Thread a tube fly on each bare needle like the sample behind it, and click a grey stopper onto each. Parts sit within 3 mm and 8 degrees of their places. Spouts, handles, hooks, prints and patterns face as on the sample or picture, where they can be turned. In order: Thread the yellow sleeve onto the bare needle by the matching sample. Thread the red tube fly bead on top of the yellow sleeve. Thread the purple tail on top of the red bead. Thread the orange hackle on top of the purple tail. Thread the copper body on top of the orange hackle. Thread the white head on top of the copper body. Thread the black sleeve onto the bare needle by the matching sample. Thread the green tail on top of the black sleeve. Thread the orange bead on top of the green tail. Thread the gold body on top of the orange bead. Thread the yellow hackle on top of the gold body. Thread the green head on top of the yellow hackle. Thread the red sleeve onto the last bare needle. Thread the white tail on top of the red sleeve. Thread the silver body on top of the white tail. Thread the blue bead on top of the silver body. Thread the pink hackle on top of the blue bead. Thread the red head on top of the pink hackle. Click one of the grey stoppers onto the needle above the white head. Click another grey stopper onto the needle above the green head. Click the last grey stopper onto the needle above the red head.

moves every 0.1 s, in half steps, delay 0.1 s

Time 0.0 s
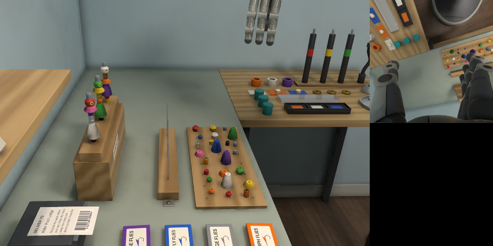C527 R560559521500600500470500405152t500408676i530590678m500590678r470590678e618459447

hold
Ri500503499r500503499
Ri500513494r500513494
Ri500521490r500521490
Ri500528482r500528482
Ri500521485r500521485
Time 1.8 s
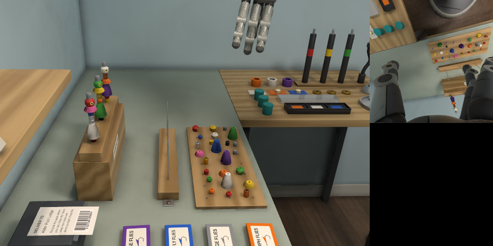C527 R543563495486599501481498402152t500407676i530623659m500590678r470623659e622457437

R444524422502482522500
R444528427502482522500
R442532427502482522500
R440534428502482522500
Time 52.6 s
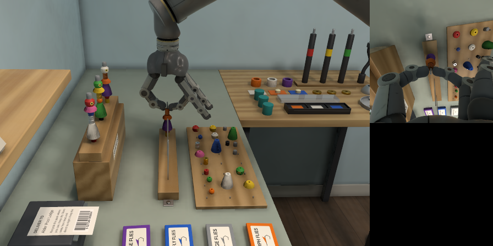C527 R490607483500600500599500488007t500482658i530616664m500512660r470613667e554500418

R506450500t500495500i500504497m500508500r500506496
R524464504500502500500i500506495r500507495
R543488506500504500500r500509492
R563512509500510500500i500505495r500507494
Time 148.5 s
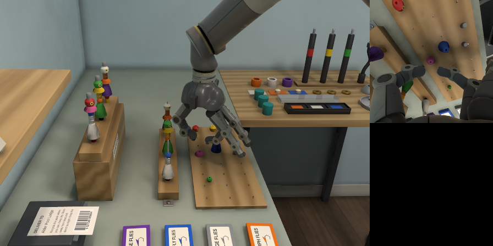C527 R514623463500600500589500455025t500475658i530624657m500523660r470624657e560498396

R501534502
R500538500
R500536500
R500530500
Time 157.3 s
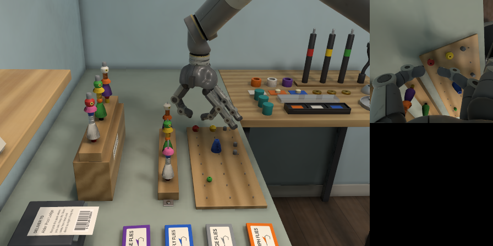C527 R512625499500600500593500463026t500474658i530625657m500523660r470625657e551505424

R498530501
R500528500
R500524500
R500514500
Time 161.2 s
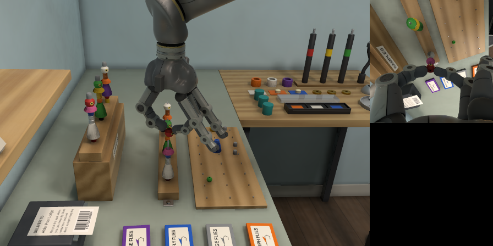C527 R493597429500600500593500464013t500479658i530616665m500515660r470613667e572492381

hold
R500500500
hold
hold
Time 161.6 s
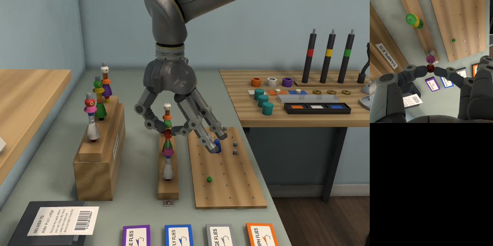C527 R493598428500600500593500464013t500479658i530616665m500515660r470613667e572492381

hold
R500506500500518500500
R499512498500534500500
R499514498500524500500
R500514500
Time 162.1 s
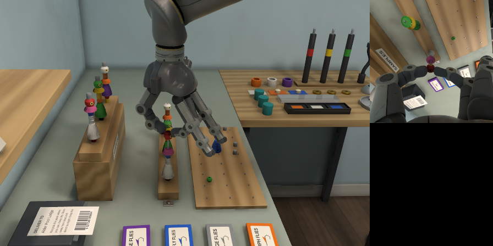C527 R493599428500600500587500450013t500479658i530616665m500515660r470613667e572495379

R501518502
R501522502
R500520500
R500518500
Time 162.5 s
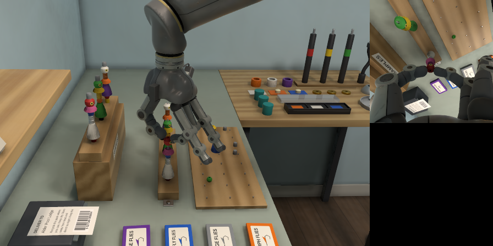C527 R493604428500600500586500449013t500479658i530616665m500515660r470613667e570497378

hold
hold
R502500499
hold
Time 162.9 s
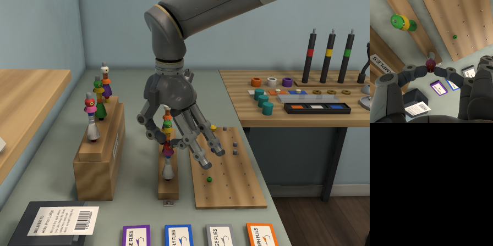C527 R493605428500600500586500449013t500479658i530616665m500515660r470613667e570498378

R500500500r500503498
Rt500501500i500501500m500499500r500501499
Rt500499500m500501500r500501500
Rt500497500m500502500r500499501
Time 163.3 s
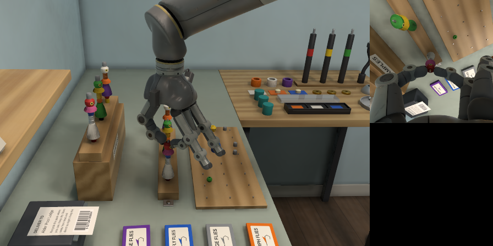C527 R493605428500600500586500449013t500479658i530615665m500515660r470614666e570498378

Rt500496500m500504500
Rt500498500i500504497m500505500r500504497
Ri500506495r500507494
Ri500507494r500508494
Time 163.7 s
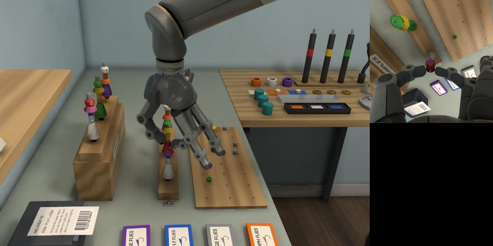C527 R493605428500600500586500449020t500476658i530618662m500520660r470617664e570498378

R500498500
R500486500i500504497r500505496
R503476503r500505496
R511478516
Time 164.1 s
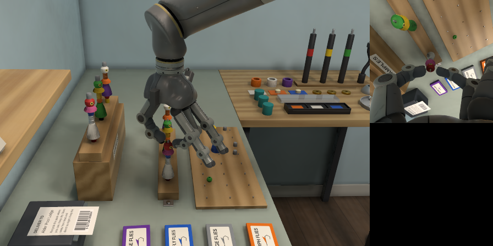C527 R493603428499600500586500449021t500476658i530624658m500521660r470622660e571497379

R519484536
R533496563
R547508582499502498500r500501499
R553516591499504498500
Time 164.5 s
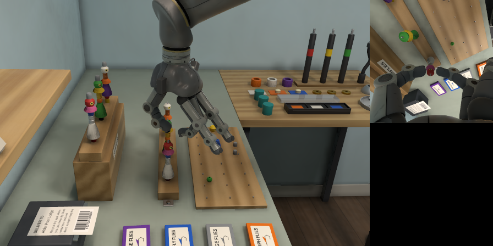C527 R499601439500600500586500449021t500476658i530624657m500521660r470624657e570493384

R551518591500504500500
R551522591500504500500
R553524591502506499500
R553524591502506499500
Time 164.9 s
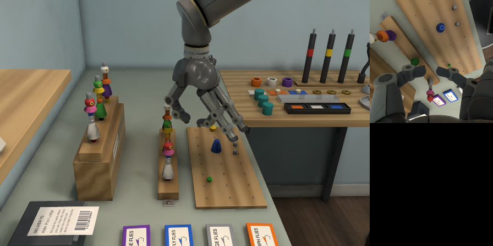C527 R511606459500600499584500446021t500476658i530624657m500521660r470625657e567491394

R551524590500506500500
R551526590500506500500
R551528590502504499500
R550532588502504499500
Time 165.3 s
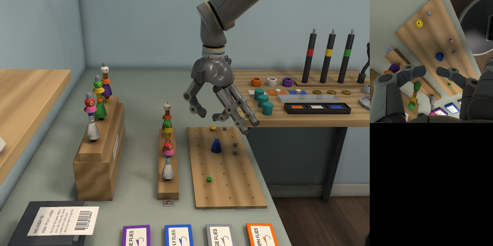C527 R522612479500600499582500443021t500476658i530624657m500521660r470625657e562492407

R550532586500504500500
R545532577500504500500
R535530563
R522524540
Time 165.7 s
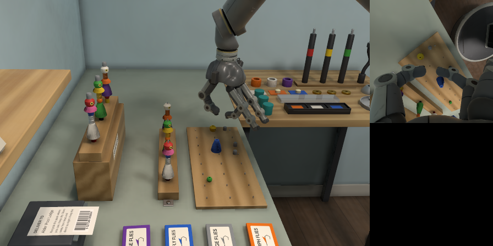C527 R533619497500600499580499440021t500476658i530624657m500521660r470625657e557496420

R512518519
R507508509
hold
R500500500
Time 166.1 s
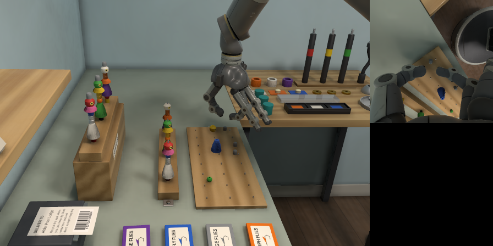C527 R535622502500600499580500441021t500476658i530624657m500521660r470625657e556497423

hold
R499502498
R499510498
R498520501
R498528501
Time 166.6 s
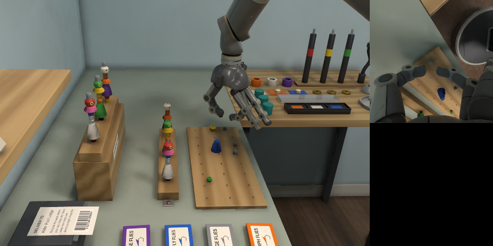C527 R535625502500600500580500440021t500476658i530624657m500521660r470625657e555499423

R500532500
R500530500
R500524500
R500516500
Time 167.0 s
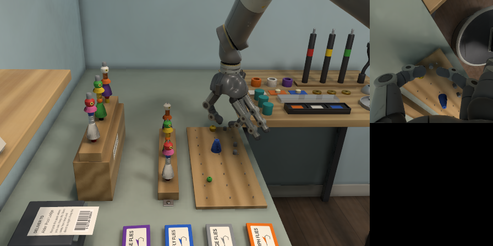C527 R535631502500600500580500440021t500476658i530624657m500521660r470625657e553503425

R500508500
hold
hold
hold
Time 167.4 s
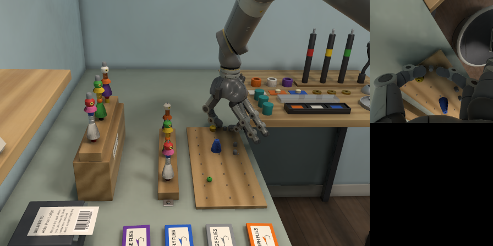C527 R535632502500600500580500440020t500477658i530624657m500520660r470625657e552503425

Rt500505500m500495500
hold
R502498499t500505500
Rt500504500m500495500
Rt500503500m500495500
Rt500503500m500495500
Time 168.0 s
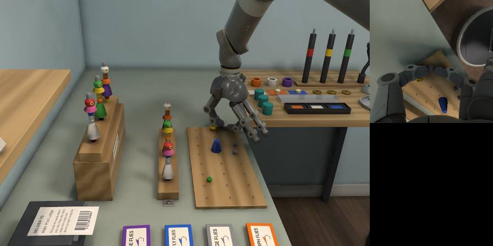C527 R535632501500600500580500440009t500482658i530624657m500514660r470625657e553503425

Rt500504500m500495500
Rt500504500m500495500
Rt500501498m500497498r500499500
Rt500502498i500498502m500495497r500496503
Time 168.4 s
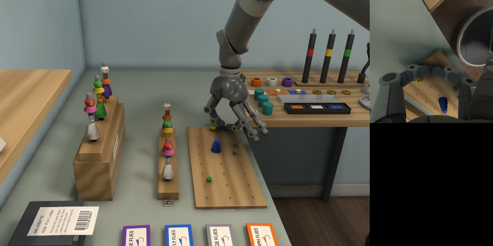C527 R535632501500600500580500440004t500484659i530624657m500511661r470625657e553503425

R500498500t500504497i500497503m500493496r500494505
R500490500t500505497i500495504m500492496
R495476497t500506497i500495504r500495504
R484462494i500496503m500491496r500493505
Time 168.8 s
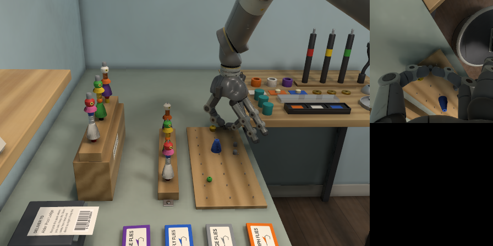C527 R535630501500600500580500441004t500483658i530619661m500511660r470619662e553501424

R465450487500494500500t500507497i500494504m500490495r500493505
R446442478500484500500t500507496i500493505r500494505
R432438474500474500500i500493505m500489494r500495504
R427442471500466500500t500508496i500493505m500488493r500495504
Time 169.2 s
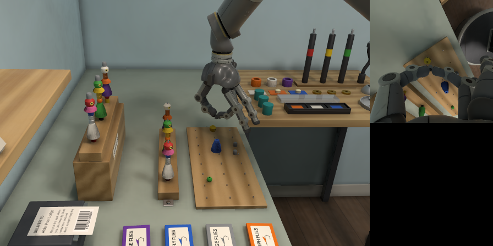C527 R521615496500600500588500453004t500483658i530612667m500511661r470611668e557497419

R427448471500462500500
R427452469500462500500t500509495i500495503m500487492
R425452470500462500500i500496502m500486492
R423454470500462500500t500510494i500496502m500485491r500499500
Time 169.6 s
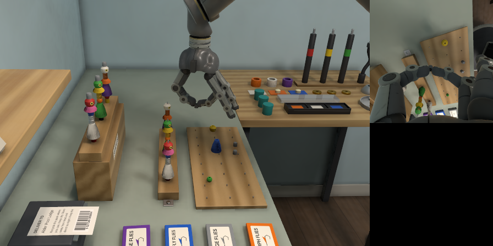C527 R507606490500600500597500478004t500484659i530606670m500511661r470608670e559494417

R425460472498468501500i500496502r500499501
R432468474498478501500t500511494i500496502m500484490r500498501
R448478479500486500500t500511493i500496502m500483489r500496502
R466492485i500496502m500482489r500499501
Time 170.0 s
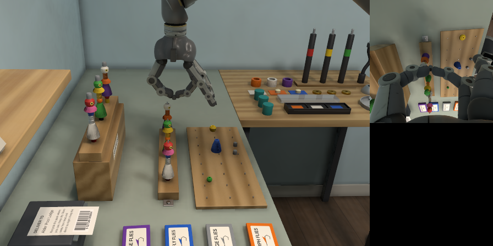C527 R492598484501600500600499497004t500484659i530602672m500511661r470606671e557496418

R481500493t500512492i500496502m500481488r500497501
R494500500499500502500i500496502r500497502
Rt500513492i500496502m500480487r500499500
Rr500497502
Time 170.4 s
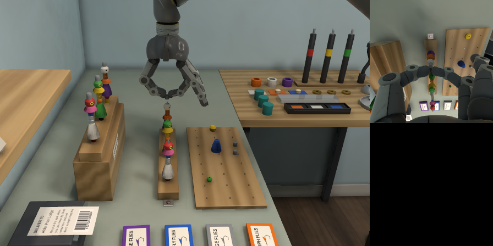C527 R490598484500600500600500497004t500484659i530597675m500511661r470603673e557497418

hold
R499504498t500514491m500478486r500497501
R499508498i500501500m500478485r500500499
R499512498t500515490i500502499m500477484
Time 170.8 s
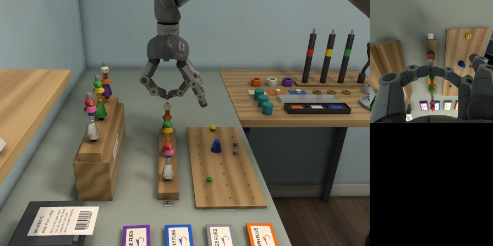C527 R490599483500600500600500497004t500484659i530597675m500511661r470600674e556497418

R500512500m500476484r500499500
R502512501
R502510499t500516489m500475482r500497501
R499512498
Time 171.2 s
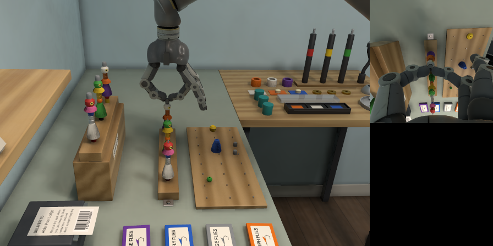C527 R490602483500600500600500497004t500484659i530598674m500511661r470599674e556498418

R499512498t500517488i500499501m500474481r500498501
R499520498
R499530498t500518488i500498501m500473480r500498501
R499538498
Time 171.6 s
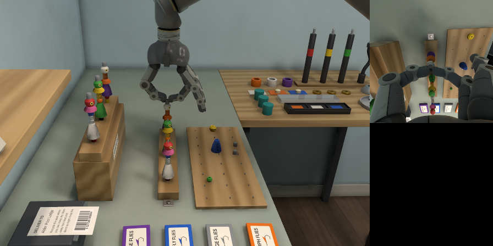C527 R490602483499600500600501497003t500485656i530598675m500512660r470597675e555499418

R499544498t500516491i500497501m500472481r500498501
R499548498
R501552498t500514494m500473485r500498501
R501552498t500512497i500501500m500476490r500500501
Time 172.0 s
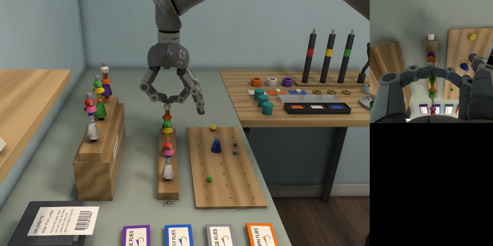C527 R490604483498600501600502497003t500486653i530595676m500513656r470595676e555499418

Rt500510499i500503499m500479493r500502499
Rt500508500i500505497m500482495r500505498
Rt500505502i500507496m500486498r500507496
Rt500503503i500509495m500489500r500509495
R501546498t500501504i500510495m500492502r500510494
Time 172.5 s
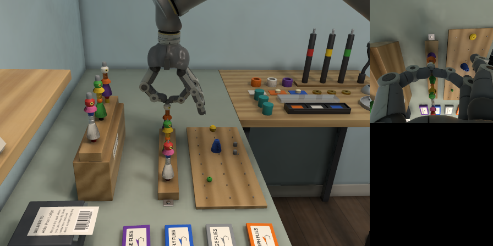C527 R490604483498600501600502497004t500486652i530602672m500513655r470602673e555499418

R501540498i500510494r500510494
R501530498i500508495r500508495
R501520498r500506497
R501512498m500493502r500503498
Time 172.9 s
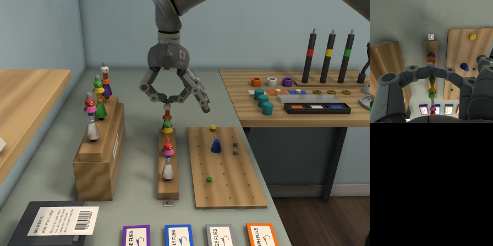C527 R490603483499600500600501497003t500485654i530612667m500511656r470613666e555499418

R499506498
R499502498r500501499
R500500500i500499500r500499500
R499498498t500503500i500499501
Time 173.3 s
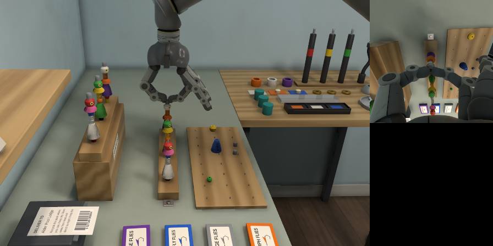C527 R490603483500600500600500497002t500485657i530613666m500510659r470614666e556499418

R499496498r500498501
Rt500503499i500499501r500499501
Rm500495497
Rr500499501
